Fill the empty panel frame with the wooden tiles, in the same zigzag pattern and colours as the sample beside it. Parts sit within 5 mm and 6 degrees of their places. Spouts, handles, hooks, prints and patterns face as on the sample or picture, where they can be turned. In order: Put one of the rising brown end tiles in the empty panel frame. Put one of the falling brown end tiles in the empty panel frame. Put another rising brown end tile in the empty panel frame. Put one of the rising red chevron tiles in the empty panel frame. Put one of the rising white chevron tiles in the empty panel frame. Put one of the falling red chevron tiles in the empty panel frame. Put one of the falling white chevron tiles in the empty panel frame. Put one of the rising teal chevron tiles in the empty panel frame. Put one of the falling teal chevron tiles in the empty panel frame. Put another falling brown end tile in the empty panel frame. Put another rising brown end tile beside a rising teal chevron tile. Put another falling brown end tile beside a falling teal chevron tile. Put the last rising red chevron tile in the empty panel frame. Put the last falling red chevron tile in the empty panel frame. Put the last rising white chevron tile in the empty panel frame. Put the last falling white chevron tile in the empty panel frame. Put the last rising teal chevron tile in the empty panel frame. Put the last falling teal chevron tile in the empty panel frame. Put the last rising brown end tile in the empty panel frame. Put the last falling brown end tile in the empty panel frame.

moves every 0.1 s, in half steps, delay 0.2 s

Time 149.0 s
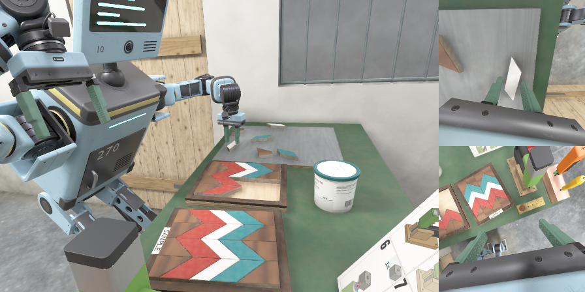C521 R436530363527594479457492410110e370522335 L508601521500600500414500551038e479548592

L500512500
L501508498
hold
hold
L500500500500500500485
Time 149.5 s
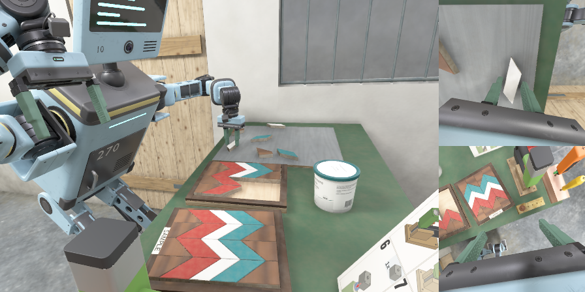C521 R436530363527594479457492410110e370522335 L507604521500600500414500550038e479549593

hold
hold
hold
L500498500
L500490500500500500496
L500480500
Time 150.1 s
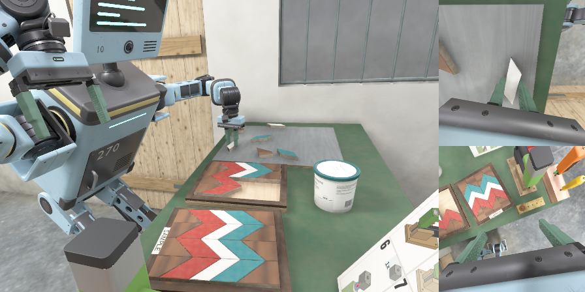C521 R436530363527594479457492410110e370522335 L507604521500600500414500550026e479549593

L501470496500496500500
L500466489500490500500
L501470470500480500500
L503478449500472500500
L505488422500470500500
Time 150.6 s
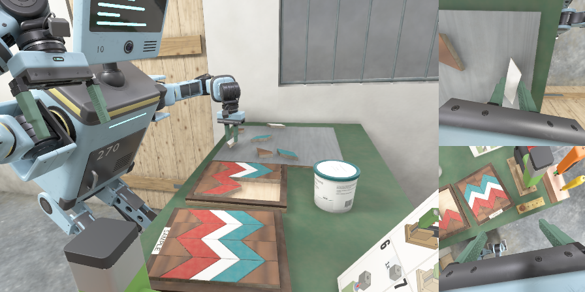C521 R436530363527594479457492410110e370522335 L507599520500600500413500549026e480548592

L506494403500468500500e569494424
L505498396500468500500e569488409
L506498395500468500500
L505500396498468499500
L505502396498468499500
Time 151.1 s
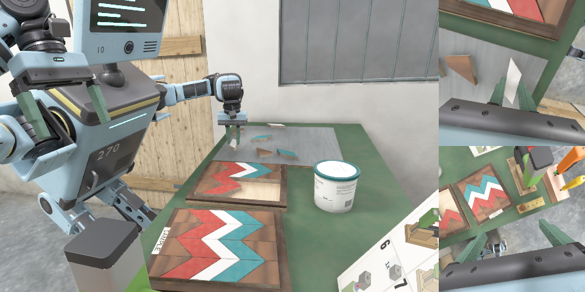C521 R436530363527594479457492410110e370522335 L508595499500600501402500521026e495546575

L508500395500468500500
L507500397500468500500e531496400
L505500396498468499500e523492399
L505500396498470499500e516494401
L507500397498470499500e509496396
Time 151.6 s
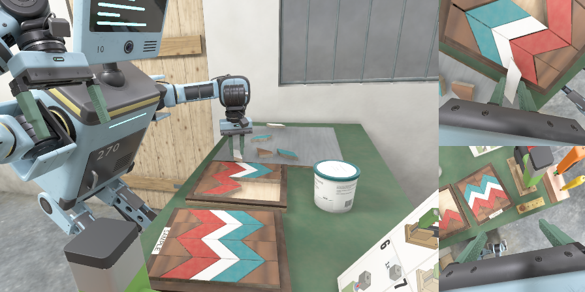C521 R436530363527594479457492410110e370522335 L510595471500600501400500491026e507546547

L506502399500468500500
L506502405500468500500
L505506418498470499500
L503508439498474499500
L502508462498480499500
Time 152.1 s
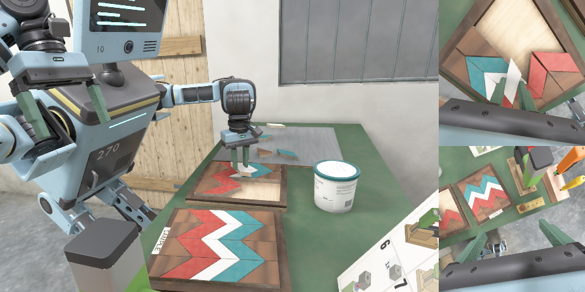C521 R436530363527594479457492410110e370521335 L511595443499600501407500462026e509545520

L501508481500488500500
L502506494
hold
L500500500
hold
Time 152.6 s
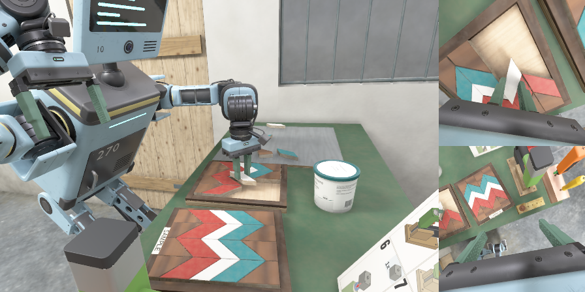C521 R436530363527594479457492410110e370522335 L512597434500600500414500448026e508546511

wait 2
L500502500
L498504499500498500500
L498506499
L498510499
L497510501
L495510502
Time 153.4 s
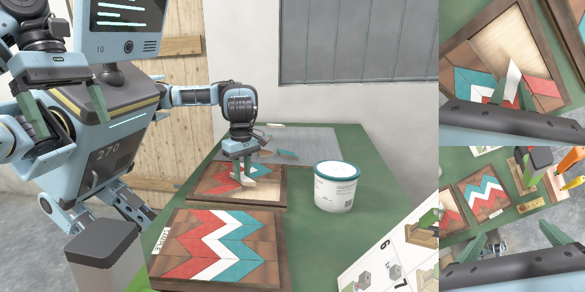C521 R436530363527594479457492410110e370522335 L512598433500600500415500448026e508547511

L494506504
L494508504
L497510503
L499508502
L500504500
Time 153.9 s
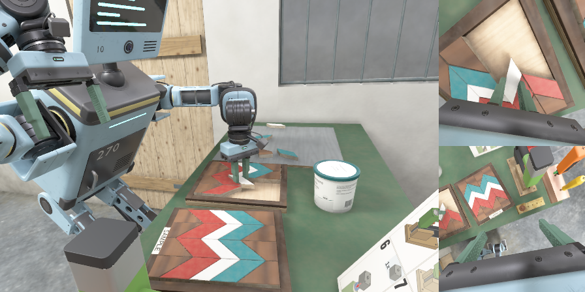C521 R436530363527594479457492410110e370522335 L510600434500600500415500448026e508548511

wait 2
L500500500
L500500500501500498510
L500500500501500498506e500492500
L500500500500500500500
hold
L500498500
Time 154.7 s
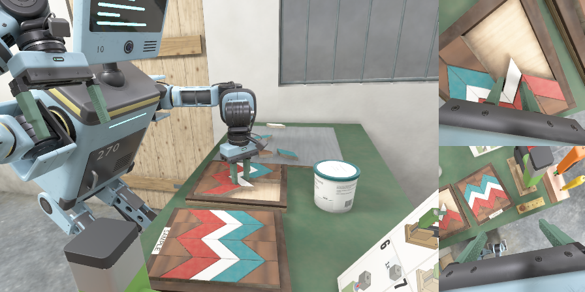C521 R436530363527594479457492410110e370522335 L510601434500600500415500448034e508548511

L502492501
L502484505500498500506
L508478518500494500500
L514478536500492500500
L522484558500490500500
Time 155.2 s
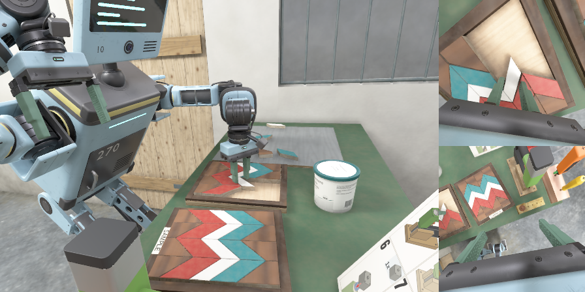C521 R436530363527594479457492410110e370522335 L510600434500600500415500448032e508547512

L529490578500490500500
L534496591500490500500e504494588
L537500597500490500500e498494590
L535500596500490500500e493498588
L535500596500490500500e488504588
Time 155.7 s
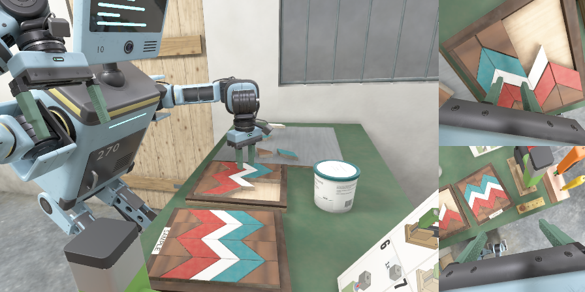C521 R436530363527594479457492410110e370522335 L517596451500600500420500440038e509545528

L535500596502488501500e485500580
L535500596502490501500
L537498597500490500500
L537500597500490500500
L537500597500488500500
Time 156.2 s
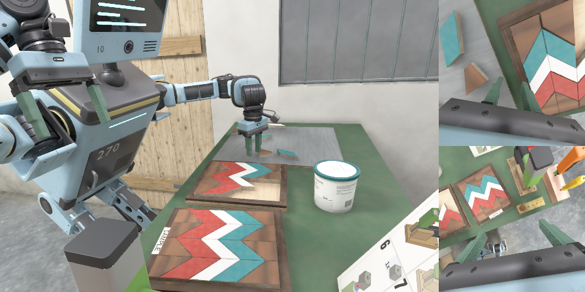C521 R436530363527594479457492410110e370521335 L527596477500600500426500433038e506545552

L537500597502488501500
L537500597502490501500e467496560
L535500596501490498500e468494554
L535500596501490498500e467498551
L536500594500490500500e470500542
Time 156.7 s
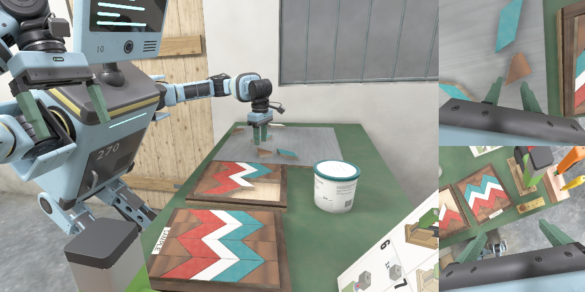C521 R436530363527594479457492410110e370522335 L537596503500600500433500426038e498546570

L537500597500488500500
L537500597500488500500
L537500597502490501500
L537500597502490501500
L535500596501490498500
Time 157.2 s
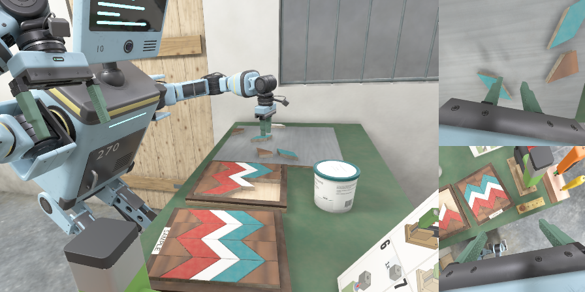C521 R436530363527594479457492410110e370521335 L546596529500600499441499419038e490546582

L535500596501490498500
L537500597500488500500
L537502597502488501500
L535500596503490499500e500494500
L536500594501490498500e507490494
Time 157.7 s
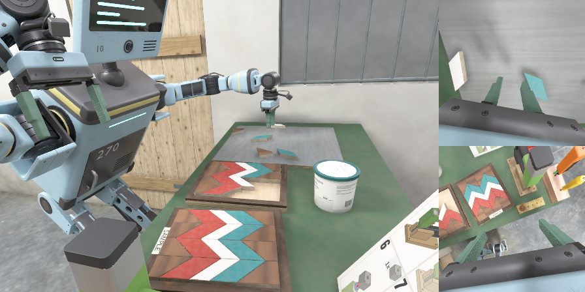C521 R436530363527594479457492410110e370521335 L556596555500600499449499414038e486547587

L533506589500490500500
L529514578500490500500
L521520556503492499500
L514520536503492499500
L509514516
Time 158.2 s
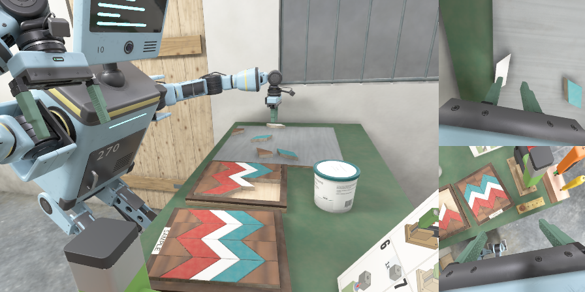C521 R436530363527594479457492410110e370522335 L565597580500600499458499409038e488546584

L505510504
hold
hold
hold
hold
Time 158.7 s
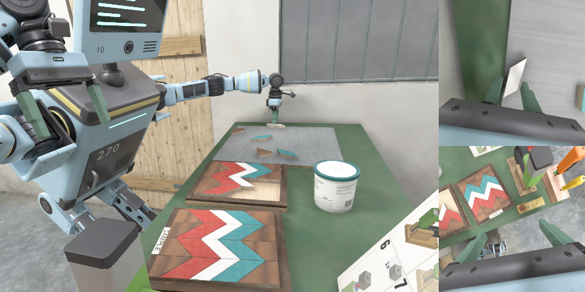C521 R436530363527594479457492410110e370522335 L567601585500600500461500408038e490548582

hold
L501504498
L502506494
L502508494
L502510494
L501512498
L502512501
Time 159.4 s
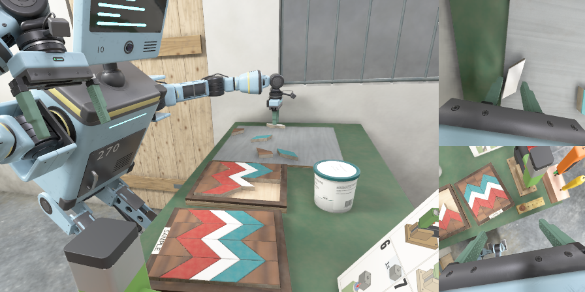C521 R436530363527594479457492410110e370522335 L568602584500600500461500408038e490548581

L502508501
L500504500
hold
hold
L500500500500500500486
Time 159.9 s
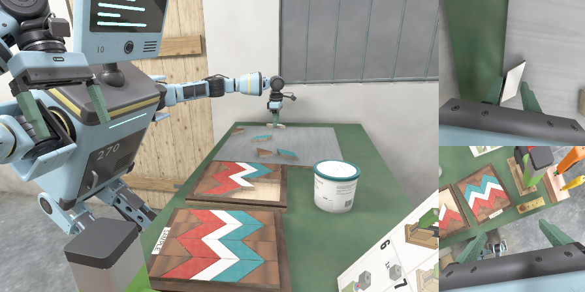C521 R436530363527594479457492410110e370522335 L568604583500600500461500408038e491549581

hold
hold
hold
L500498500
L500490500500500500497
L501480498
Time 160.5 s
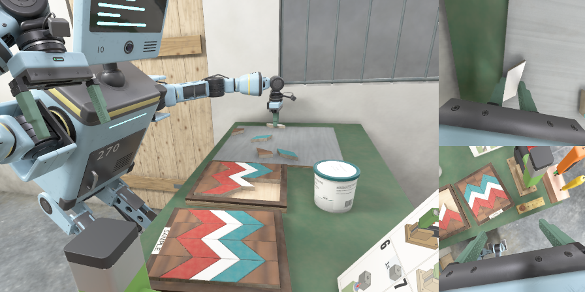C521 R436530363527594479457492410110e370522335 L568604583500600500461500408026e491549581

L500470496500498500500
L496466490500496500500
L490470472500490500500
L483476452500486500500
L474486429500486500500
